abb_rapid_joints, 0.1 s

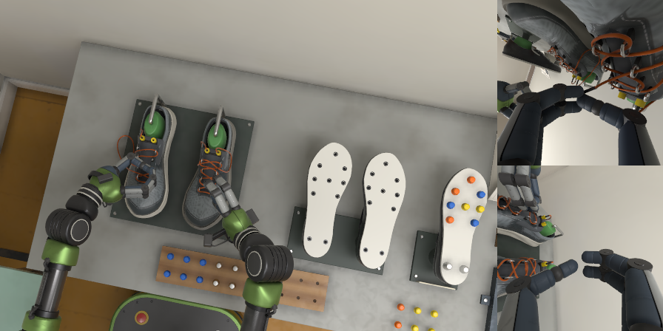R joints 3 -1 108 38 -80 -38, 597 -79 238, 73 68 -8, 20 -10 97, 5, tips 0 -12 130, 12 11 131, -12 10 131. L joints -2 -4 94 30 -27 -122, 604 64 140, 50 -82 -29, 78 57 -26, 0, tips 0 4 129, 12 -4 132, -12 -3 131. Torso joints 674. Base. Camera 489 -206 1452, 13 4 -99, 19 -98 -1
T_ROB_R: MoveAbsJ [2.8,-1.3,108.5,38.2,-79.7,-37.6], vmax, fine, tool0;
T_ROB_R: g_MoveTo 4.9;
T_ROB_R: Set_thumb [0.0,-11.5,129.9];
T_ROB_R: Set_index [11.5,10.6,130.8];
T_ROB_R: Set_middle [-11.5,10.3,131.0];
T_ROB_L: MoveAbsJ [-2.3,-3.6,94.0,29.7,-27.0,-122.0], vmax, fine, tool0;
T_ROB_L: g_MoveTo 0.0;
T_ROB_L: Set_thumb [0.0,4.3,129.3];
T_ROB_L: Set_index [11.5,-4.1,131.9];
T_ROB_L: Set_middle [-11.5,-3.3,130.8];
Set_torso [673.7];
Set_base [0.0,0.0,0.0];

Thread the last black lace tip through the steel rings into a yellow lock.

T_ROB_R: MoveAbsJ [5.7,-0.8,109.9,51.5,-86.3,-21.6], vmax, fine, tool0;
T_ROB_R: g_MoveTo 4.8;
T_ROB_R: Set_thumb [0.0,-10.9,129.8];
T_ROB_R: Set_index [11.5,10.0,130.7];
T_ROB_R: Set_middle [-11.5,10.0,130.9];
T_ROB_L: MoveAbsJ [0.0,-2.7,95.3,40.6,-33.1,-116.2], vmax, fine, tool0;
T_ROB_L: Set_thumb [0.0,1.5,128.1];
T_ROB_L: Set_index [11.5,-0.4,129.7];
T_ROB_L: Set_middle [-11.5,-0.6,129.5];
